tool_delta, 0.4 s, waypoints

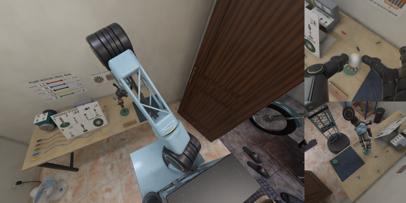R -344 761 696, -53 75 40, 54 -6 84, 29, tips 0 -28 176, 30 107 170, 0 25 178, -30 106 170. Base. Camera 1092, 0 78 62, 100 0 0

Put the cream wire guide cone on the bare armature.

R497500508500500500485t500505499i500500500m500493498r500500500 B500500500
